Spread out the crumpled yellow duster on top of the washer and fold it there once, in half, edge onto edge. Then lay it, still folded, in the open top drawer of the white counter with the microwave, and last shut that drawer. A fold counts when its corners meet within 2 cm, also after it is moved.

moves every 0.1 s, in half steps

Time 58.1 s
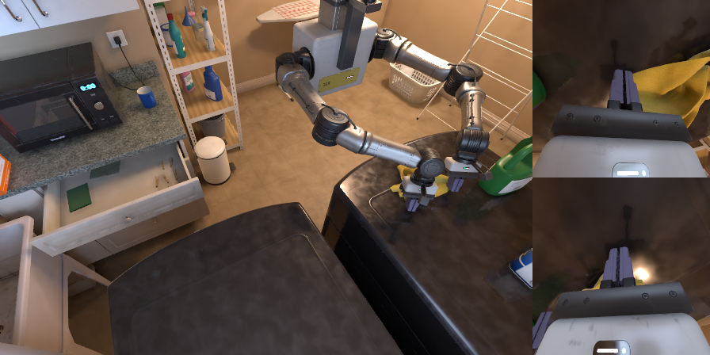C551 R619702373495595470401500517002e546645417 L660698389496592461400500510001e686649485

R495476510498496500500 L497474512498496500500
R490442519498490500500 L492446521498492500500
R487410525498488500500 L489424527500490500500
R487398527498486500500 L487418529500488500500e515448514
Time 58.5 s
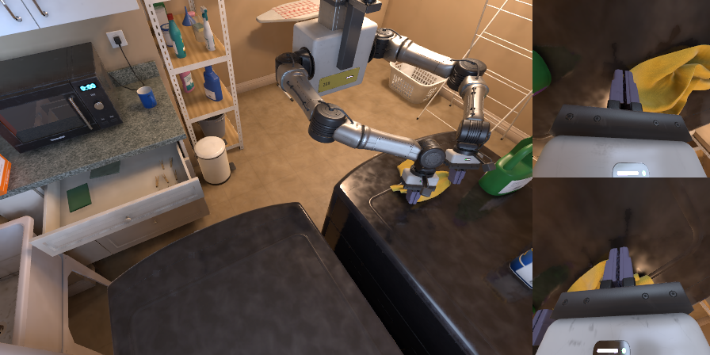C551 R617692377497595468401500512002e541638415 L659689393498592461400500505001e689644487

R485394533496484498500 L486412537500486500500
R482398538496482498500 L483410543498484498500
R477402544496480500500 L483410546498482498500
R477406548494476499500e455440505 L479410550498480500500
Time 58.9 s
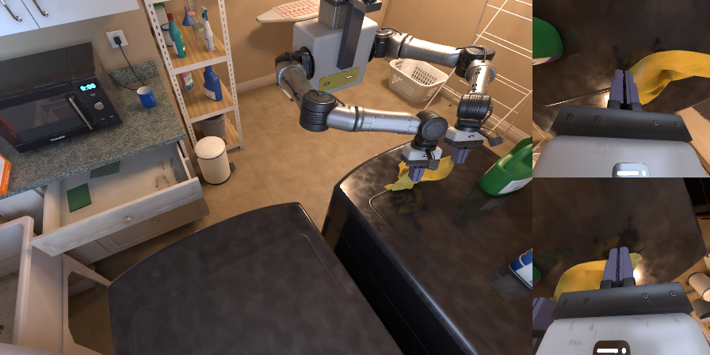C551 R614671384502594465400502499002e532626415 L655670402504591459400501494001e693633492

R476408552492472499500 L478412558498476500500e511442527
R474416558492470499500 L475416564496474500500
R469426565492468499500 L472426572496472500500
R467440569490468501500 L470442575496470500500
